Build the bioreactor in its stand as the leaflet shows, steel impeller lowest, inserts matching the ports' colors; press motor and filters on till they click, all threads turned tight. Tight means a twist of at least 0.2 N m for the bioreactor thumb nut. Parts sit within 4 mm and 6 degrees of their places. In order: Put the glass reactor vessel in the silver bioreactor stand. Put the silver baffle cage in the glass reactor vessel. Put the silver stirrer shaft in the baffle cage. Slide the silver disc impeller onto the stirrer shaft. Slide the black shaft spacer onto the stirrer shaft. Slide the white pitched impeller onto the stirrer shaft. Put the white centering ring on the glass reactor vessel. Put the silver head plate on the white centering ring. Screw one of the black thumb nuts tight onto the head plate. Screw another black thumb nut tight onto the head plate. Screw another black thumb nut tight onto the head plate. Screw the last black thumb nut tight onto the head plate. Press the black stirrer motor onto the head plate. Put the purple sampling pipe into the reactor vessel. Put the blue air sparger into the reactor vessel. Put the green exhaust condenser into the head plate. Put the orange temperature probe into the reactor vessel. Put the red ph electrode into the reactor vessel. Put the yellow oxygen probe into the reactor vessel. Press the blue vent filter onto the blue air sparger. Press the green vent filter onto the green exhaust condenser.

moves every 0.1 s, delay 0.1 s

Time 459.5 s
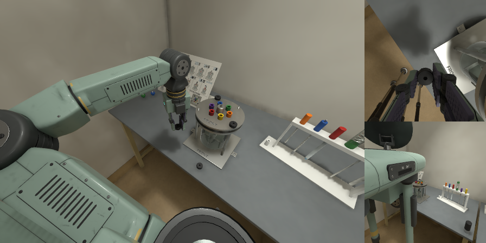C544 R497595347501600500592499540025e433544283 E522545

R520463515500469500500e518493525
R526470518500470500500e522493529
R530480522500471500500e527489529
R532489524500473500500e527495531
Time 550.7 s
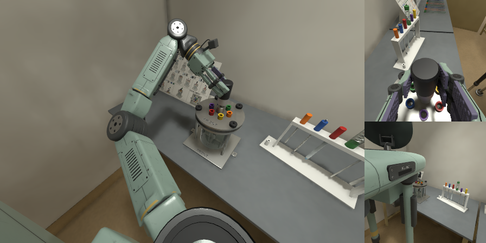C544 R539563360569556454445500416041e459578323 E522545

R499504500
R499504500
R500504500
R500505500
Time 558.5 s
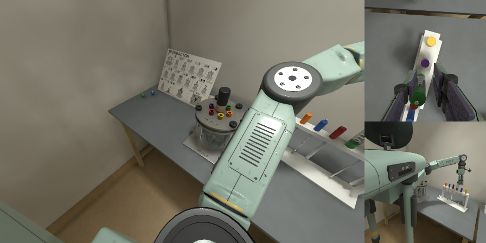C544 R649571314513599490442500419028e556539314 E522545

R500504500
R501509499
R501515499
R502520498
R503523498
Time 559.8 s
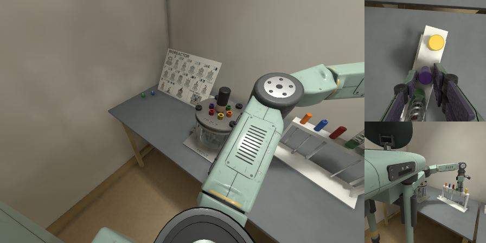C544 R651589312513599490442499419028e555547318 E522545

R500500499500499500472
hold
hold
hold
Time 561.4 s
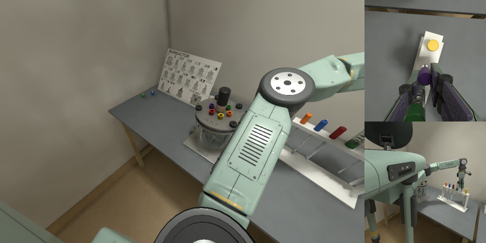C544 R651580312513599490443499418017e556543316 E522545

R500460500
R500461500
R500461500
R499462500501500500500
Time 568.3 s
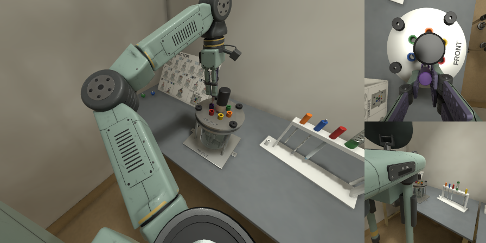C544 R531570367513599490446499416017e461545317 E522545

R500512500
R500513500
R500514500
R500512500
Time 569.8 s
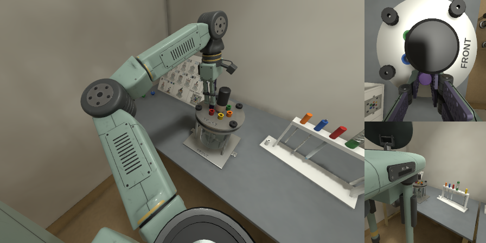C544 R531580366513599490445499416021e459550317 E522545

R500497501
R499492501
R498483501
R496472503
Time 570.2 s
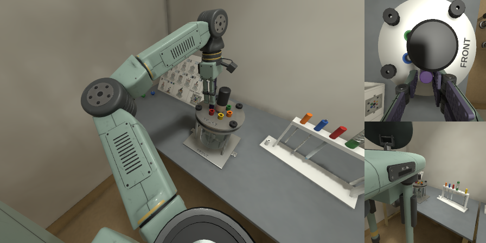C544 R531578367513599490445499416025e459549317 E522545

R496464502500499500500
R498461499500497500500
R501462494500495500503
R505467486500495500500
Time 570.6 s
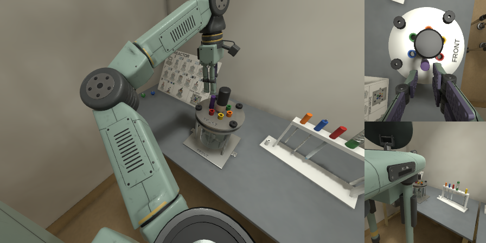C544 R529564367513599490447499415025e463542316 E522545

R509477477500495500500
R514489470500495500500
R522497469500494500500
R531500473500494500500
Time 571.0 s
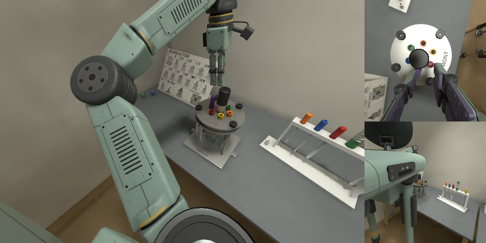C544 R533553358514599492454499411028e463536313 E522545

R540501477499494500500e514487501
R547502481499494500500e522488506
R550502486500493500500e530499516
R553502489500493499500e535503520
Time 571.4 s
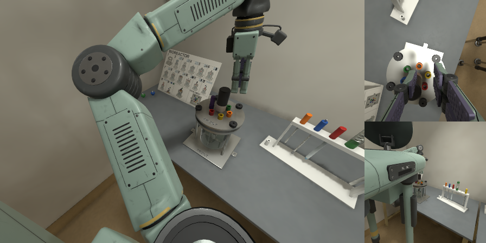C544 R550554348514599493462499407028e469531313 E522545

R553502492500493499500e540506521
R554501493500493499500e542503517
R554502494500493499500e544499512
R552502495501493500500e545503512
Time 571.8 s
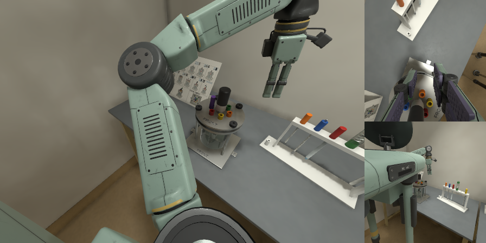C544 R573555344515599494472499404028e486532322 E522545

R553502495501493500500e548504509
R553504495501493499500
R554505495501493499500
R552508495501493499500
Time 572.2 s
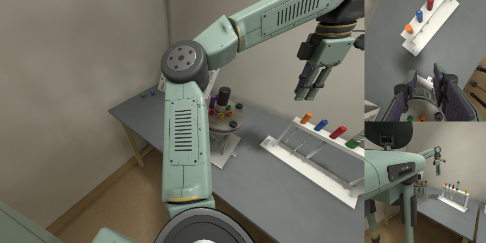C544 R596556342516599496483499402028e507532325 E522545

R549513495501493499500e543508500
R543518497501493499500e539516503
R535523498500494499500
R524526498500495500500
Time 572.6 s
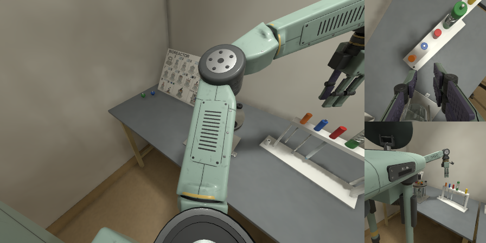C544 R617561340516599498493500400028e526536325 E522545

R514524499501496500500
R506518501
R502511501500499499500
R500504500
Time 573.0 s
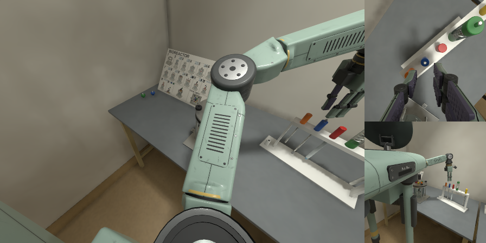C544 R625571339516599500499500400028e531540326 E522545

hold
R500500500
hold
R501502500
R501505500
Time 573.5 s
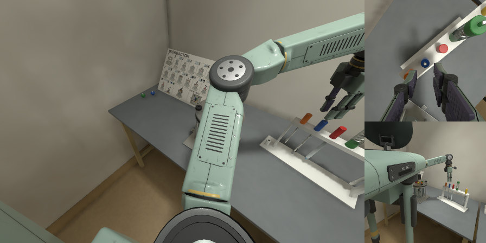C544 R625572339516599499499500400028e530540326 E522545

R502511500501500500500
R503518500
R504522500
R504523501
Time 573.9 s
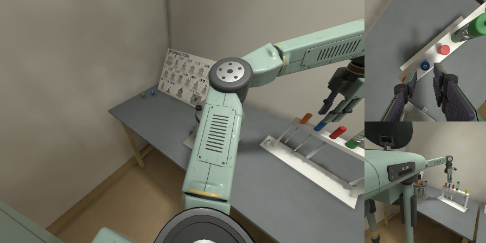C544 R626577339516599500499500400028e530542327 E522545

R503522500
R503519500
R502514500
R501511500
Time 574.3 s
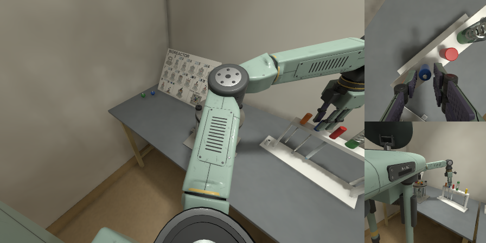C544 R627586339516599500499500400028e530546329 E522545

R501507500
hold
hold
R500500500500501500472
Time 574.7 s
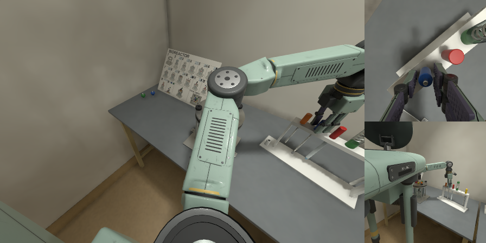C544 R628589339516599500499500400028e530548330 E522545

hold
R500500500500500500500
hold
hold
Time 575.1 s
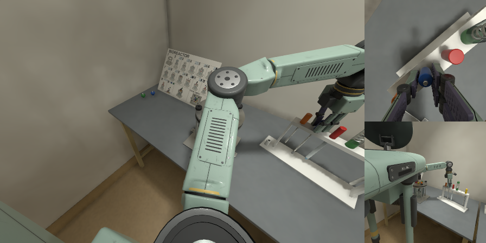C544 R628589339516599500499500400019e530548330 E522545

hold
hold
hold
hold
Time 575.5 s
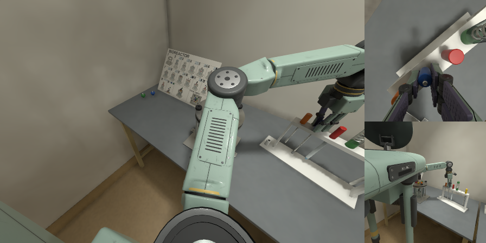C544 R628589339516599500499500400018e530548330 E522545

hold
R500494500
R500486500
R500475499
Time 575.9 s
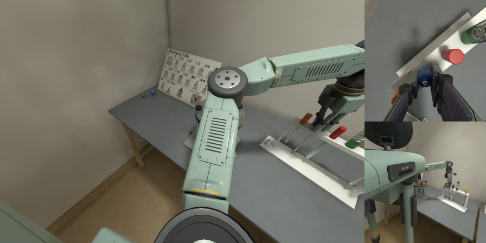C544 R628588339516599500499500400017e530548329 E522545

R500467500
R500462500
R500460500
R500460500
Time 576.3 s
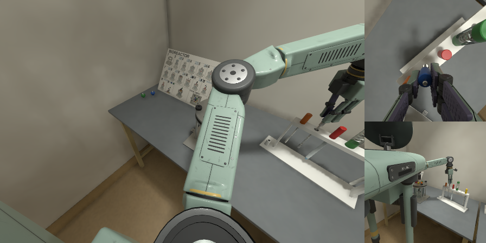C544 R628575339516599500499500400017e533542327 E522545

R500461500
R501461500
R500461499
R499463499
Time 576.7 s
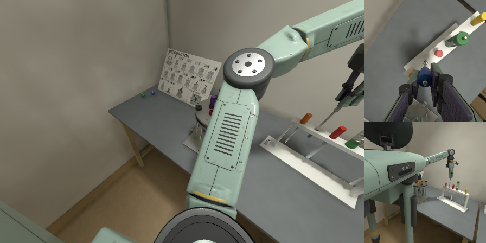C544 R628558339516599500499500400017e538534321 E522545

R496466499501500498500
R486473495501500497500
R475481491501500496500
R467489489
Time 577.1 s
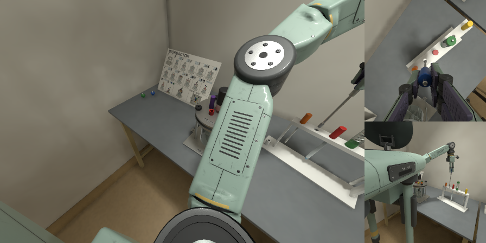C544 R625543338519598501499501400017e538528316 E522545

R462494492
R458496502499501500500
R452495512
R450495521500501499500
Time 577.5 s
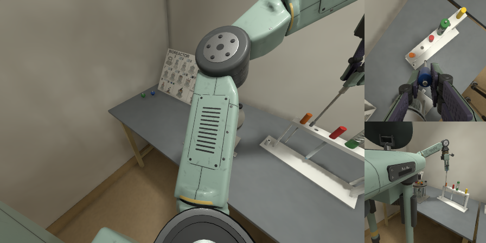C544 R609539335522598502498502400017e519526320 E522545

R450495525501501499500
R451495527501501499500
R451495529501501498500
R451495529502501498500
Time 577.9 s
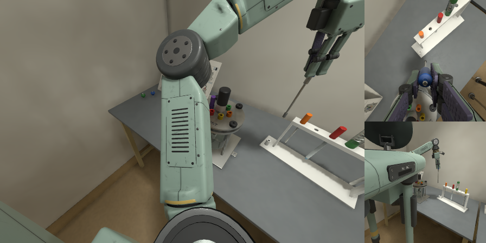C544 R591537343524597503497503400017e501528322 E522545

R451495528504500498500
R452494526504500498500
R450495526505501498500
R450495524505501499500
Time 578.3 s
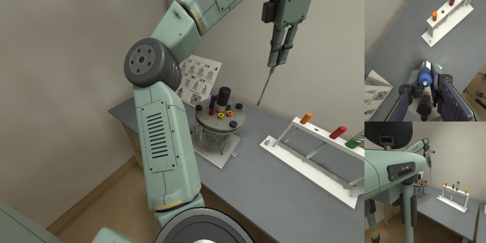C544 R566535357528596507496508400017e485531321 E522545

R451496519505500500500
R455497514504500500500
R463498507503501501500
R471501499500500502500
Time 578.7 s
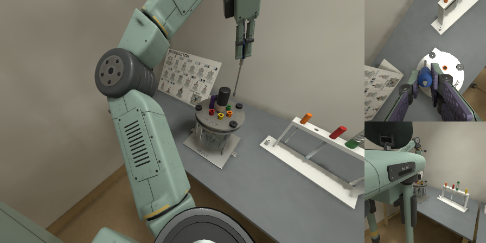C544 R545533365530595514496516401017e472534317 E522545

R478505493497500502500
R488508494496500502500
R496509499497501502500
R500506500498501502500
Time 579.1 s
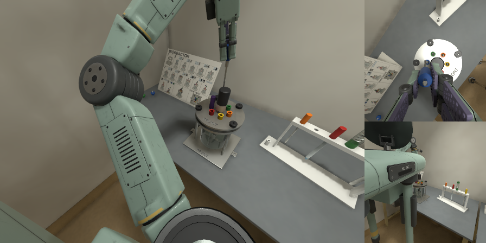C544 R536534364528595512495514401017e466536315 E522545

hold
hold
hold
R500500501
R501501501
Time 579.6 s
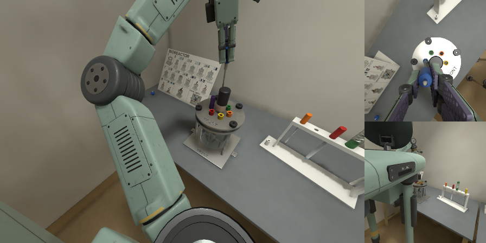C544 R535536364526596510494512401017e466537315 E522545

R501502502499499501500
R502503503
R502503503499500501500
R502503503498500501500
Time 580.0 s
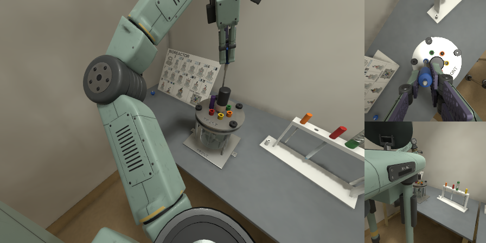C544 R536537365525596509495511401017e467537316 E522545

R502502503
R502503502499500501500
R502503502499500501500
R502503502499500501500
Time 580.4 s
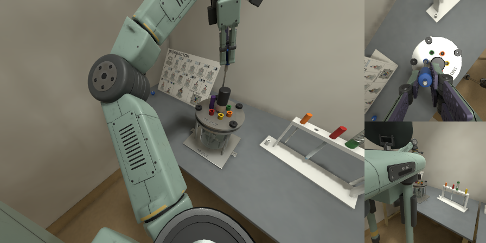C544 R537539366523597506494508400017e469537317 E522545

R501504502499500501500
R501504502499500501500
R501503501499500501500
hold
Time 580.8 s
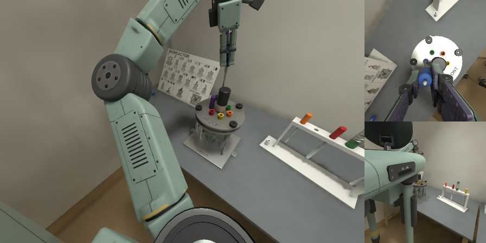C544 R537540367522597505494506400017e470537318 E522545

R501500500
hold
hold
R500501500500502500500
R500502500500505500500
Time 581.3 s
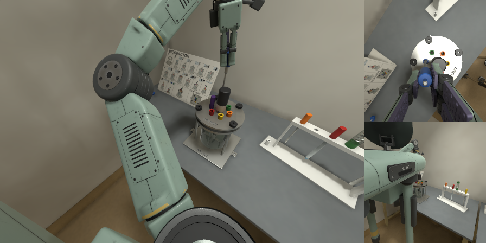C544 R538540367522598505494506400017e471537318 E522545

R500504501500510501500
R500506501500515501500e502499501
R502508502500520502500e503495499
R503508504500524502500e507493500
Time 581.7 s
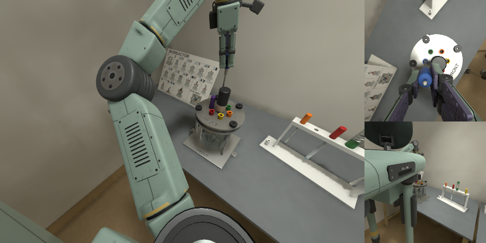C544 R538542367521598501480506402017e471537319 E522545

R505509505499526503500e512490500
R505510506498527503500e515488499
R505510505498527503500e516488499
R504510505499528502500e514489499
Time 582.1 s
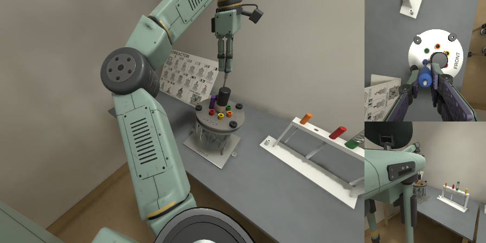C544 R540546369516598492444502417017e476534319 E522545

R503510503500527501500e510493500
R502511501500527500500e507496500
R501511501500528500500e506498500
R501511501500529500500e506498501
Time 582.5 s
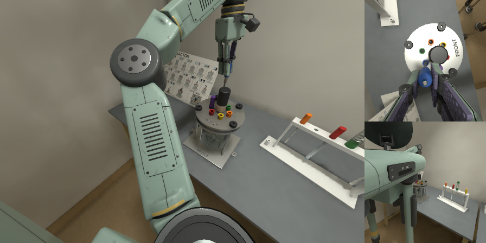C544 R541551371509599486416500446017e481530319 E522545

R501510500500528500500e505499501
R501510500500528500500e505500501
R502510500500528500500e505500502
R502510500500527500500e504501502
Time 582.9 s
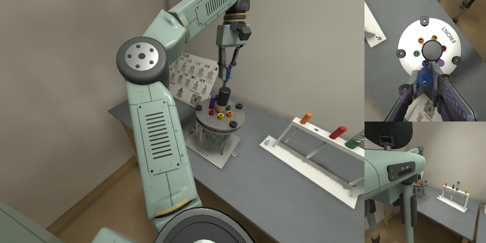C544 R541556371502599483401500487017e484530320 E522545

R501509500500524500500e502502501
R501509500500520500500e501502501
R501508500500514500500
R501508500500509500500
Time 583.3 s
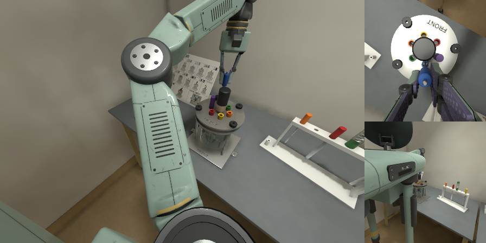C544 R542560371496599483403500523017e485531320 E522545

R500515499
R500522500
R500524500500500499500
R500522500
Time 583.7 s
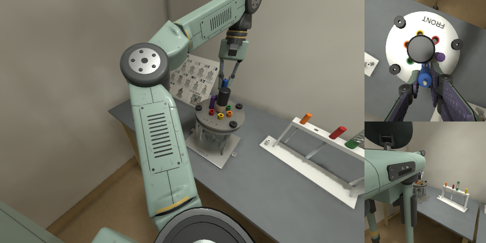C544 R542567371495599484405500531017e483534322 E522545

R500517500
R500513500
R499513500
R500515500
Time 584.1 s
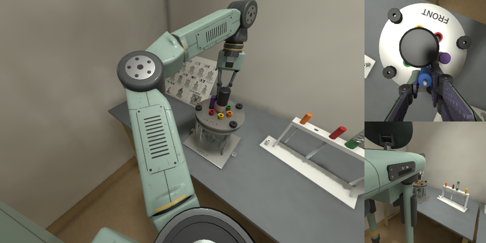C544 R542575371495599483405501531017e480537323 E522545

R500512500
R500508500
hold
hold
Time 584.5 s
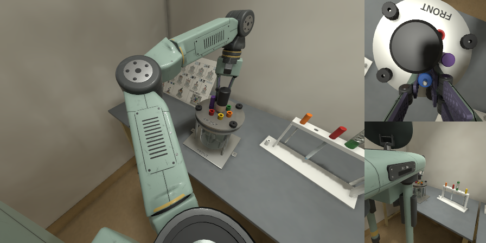C544 R542580371496599484405501531017e478539323 E522545

hold
R500500500500500501510
R500500500500500501507
hold
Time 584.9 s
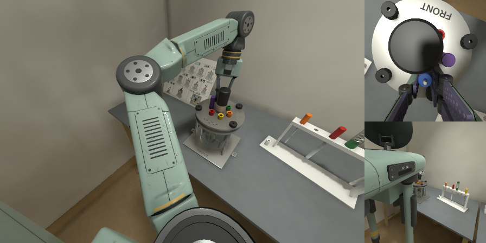C544 R542580371495599484405500531020e478540323 E522545

hold
R500497501
R501492501
R501482503
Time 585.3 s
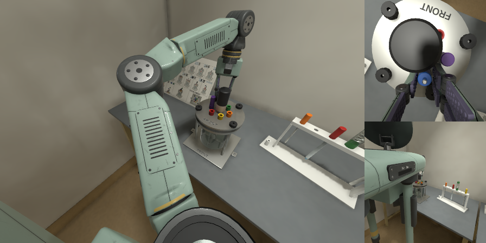C544 R542579371495599484405500531025e479539323 E522545

R501471505e512486496
R503466506502499498500
R507467507505496496500
R516473509506492495514
